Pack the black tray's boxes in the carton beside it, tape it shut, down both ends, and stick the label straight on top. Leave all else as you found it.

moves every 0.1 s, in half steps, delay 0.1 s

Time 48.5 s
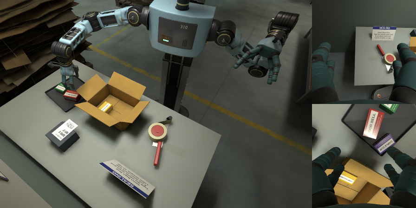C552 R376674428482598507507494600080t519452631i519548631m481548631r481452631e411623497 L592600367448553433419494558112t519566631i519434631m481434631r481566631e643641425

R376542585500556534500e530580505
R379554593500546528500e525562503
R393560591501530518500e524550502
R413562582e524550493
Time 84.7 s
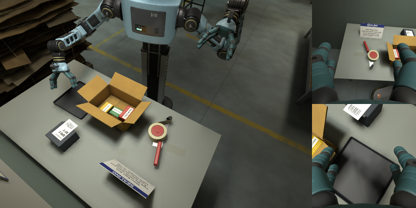C552 R365684422500579439400504505105t519439631i519561631m481561631r481440631e390651528 L562600400454553429415494552112t519566631i519434631m481434631r481566631e608640462

R466624505493566510500
R487630504491562508500
R501620501493550507500
R507602499494534506500
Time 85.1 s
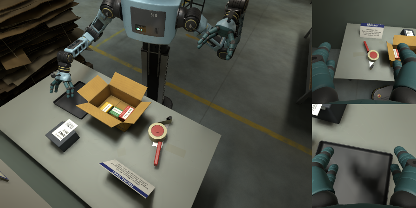C552 R358704424475576440409501540105t519439631i519561631m481561631r481440631e403662527 L562600400454553429415495552112t519566631i519434631m481434631r481566631e608640462

R507580499496520504500
R506562500
R504538501
hold
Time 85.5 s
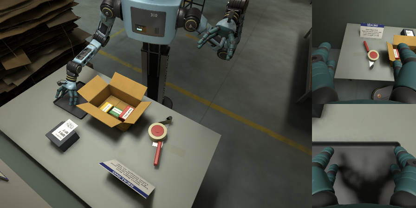C552 R359717423466574442414500551105t519439631i519561631m481561631r481440631e409666524 L562600400454553429415494552112t519566631i519434631m481434631r481566631e608640462

hold
hold
hold
R490502507
R480502517
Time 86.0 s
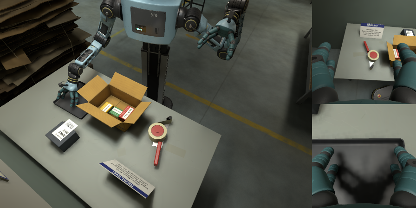C552 R359719423466574442414500551105t519439631i519561631m481561631r481440631e410666524 L562600400454553429415494552112t519566631i519434631m481434631r481566631e608640462

R464502529501500499500
R454500539
R449500545
R446500550e469474528
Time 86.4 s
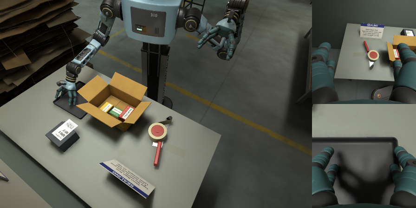C552 R353719428466575443414500551105t519439631i519561631m481559632r481440631e406664527 L562600400453553429415494552112t519566631i519434631m481434631r481566631e608640462

R444498552e469470528
R443498550m500502499e469470528
R443498550e470470524
R444500549501502501500m500503499e474474519
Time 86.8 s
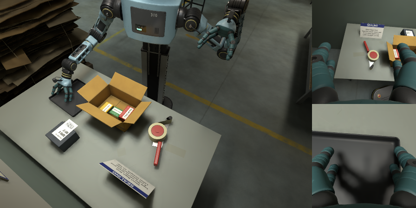C552 R344719436466575443414500551105t519439631i519561631m481559631r481440631e401659531 L562600400453553429415494552112t519566631i519434631m481434631r481566631e608641462

R454498542500512503500e494490511
R469500531501522501500e514510500
R480498520500528500500
R487498513500526500500
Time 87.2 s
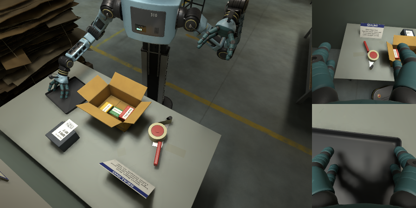C552 R337719442462575445418500557105t519439631i519561631m481560631r481440631e401659532 L562600400454553429415495552112t519566631i519434631m481434631r481566631e608640462

R491498508500518500500
hold
hold
hold
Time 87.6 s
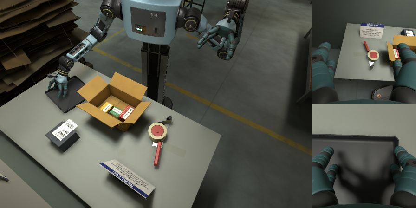C552 R335719444457575449424500565105t519439631i519561631m481560631r481440631e404661531 L562600400454553429415494552112t519566631i519434631m481434631r481566631e608640462

hold
R504492499t500506500i500495500m500495500r500505500 L500478503501500501500
R506482497t500512500i500489500m500488500r500511500 L500452500503500509500
R511468494499498501500t500511500i500489500m500488500r500511500 L499418493515500533500
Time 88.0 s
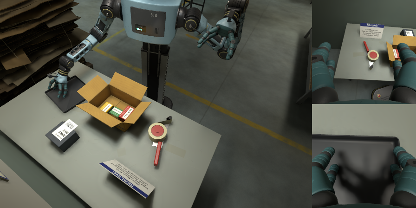C552 R336718443457575450424500565094t519446631i519556632m481556631r481444632e404661531 L562597400453553429415493552112t519566631i519434631m481434631r481566631e610638461

R517458495499496501500t500511500i500490500m500488500r500510500 L495398483526500561500
R526450492497490503500t500511500i500490500m500488500r500511500 L481396463539500583500
R535446491496486504500t500511500i500489500m500488500r500511500 L468408442545500595500
R541446491494480506500t500511500i500490500m500488500r500511500 L456434423555500600500
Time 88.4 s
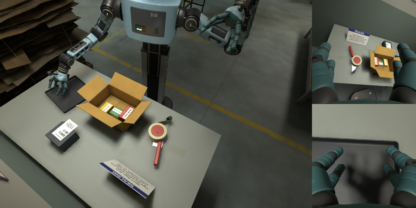C552 R339710442458574447421499561068t519460631i519544632m481542631r481457632e405660534 L558581395434543439426452547112t519566631i519434631m481434631r481566631e613626456

R544452491494476506500t500510500i500489500m500488500r500511500e492474538 L449460413561500603500
R545456492494474506500t500505500i500489500m500495500r500510500 L446484410567500603500e501488496
R545460492494472506500t500504500i500496500m500495500r500505500 L445502412571500601500
R545460492496472504500t500501500m500499500r500501500 L443516416577502596500
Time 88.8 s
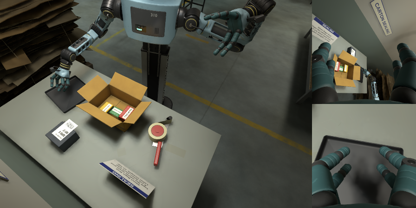C552 R347703440463570439413498550048t519468631i519533632m481533631r481468632e404656540 L549575381415520451467408520112t519566631i519434631m481434631r481566631e614622455

R547464494497472503500t500505499i500494499m500493499r500506499 L444524420579504593500
R547466494499470504500t500501500i500499500m500499500r500502500 L446532424584506589500
R548470492500470503500i500498500m500499500 L447538429587506589500
R548472492501470501500r500499500 L447542434588508585500
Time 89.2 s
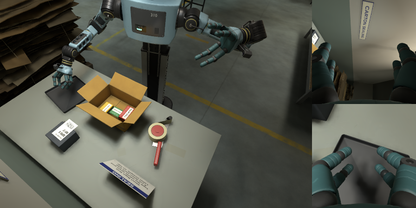C552 R355697439472569433407496535044t519471631i519531631m481530631r481470631e401651545 L539579369409495458517405474112t519566631i519434631m481434631r481566631e614621452

R548474492503472500500 L448546439591508582500
R551476492503472500500 L448548444594510579500
R552480491503472497500 L448550447595510578500
R555482491504472496500e473468504 L444554451600510571500
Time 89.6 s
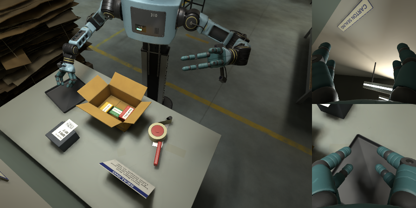C552 R363693437483570431402496520044t519470631i519530631m481530631r481470631e398646547 L531586358413477456550447431112t519566631i519434631m481434631r481566631e611623448

R557486492506472494500 L443556455604512564500
R558492491506472494500 L441562457601514561500
R558498491506474494500 L440568461591518562500
R554504492504478496500 L437576464553524574500e416616462
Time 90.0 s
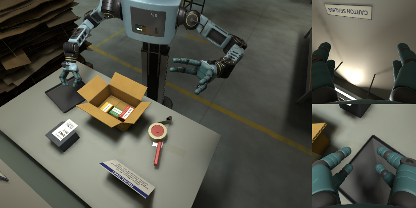C552 R373691435495573432400498504044t519470631i519530631m481530631r481470631e394642546 L522595350419473448551511415112t519566631i519434631m481434631r481566631e607627442

R545510492504484496500 L435584468513524585500e356674467
R533518493503488497500 L438586474506524589500e340668480
R520520495 L444584482526530584500e363618491
R510518499 L452572494556542569500
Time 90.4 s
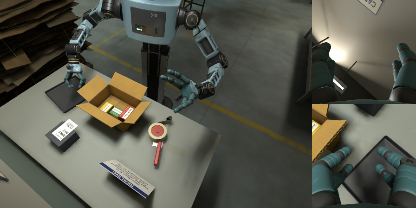C552 R379694433502574433400499497044t519470631i519530631m481530631r481470631e392642545 L512608345431443455525541412112t519566631i519434631m481434631r481566631e585651438

R507508502 L460562502576554555500
L467556507590558544500
L472554508596556535500
L472554511602538515500
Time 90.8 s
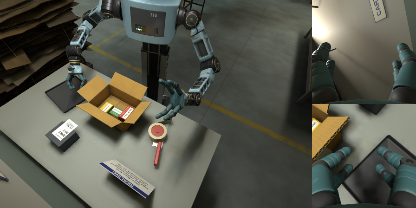C552 R380695433502574433400500496044t519470631i519530631m481530631r481470631e393642545 L506618345433446449484578440112t519566631i519434631m481434631r481566631e583652438

L470556515606518491500
L470556524609504469500
L470558532611498456500
L470574543608494453500
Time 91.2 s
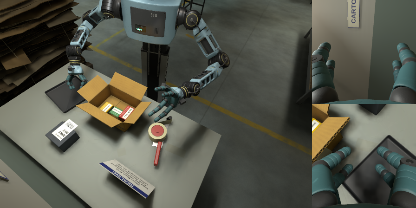C552 R380695433502574433400500496044t519470631i519530631m481530631r481470631e393642545 L500628347425490434489599497112t519566631i519434631m481434631r481566631e595641437

L468594556602492453500
L467606572599486470500
L468602582595474491500
L472594586595458514500
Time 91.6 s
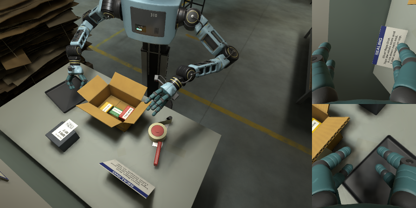C552 R380695433502574433400500496044t519470631i519530631m481530631r481470631e392642545 L494646357433541438504585552112t519566631i519434631m481434631r481566631e595633432

L476586585593444527500
L479586587592432528500
L480592595590426524500
L479598604589420514500
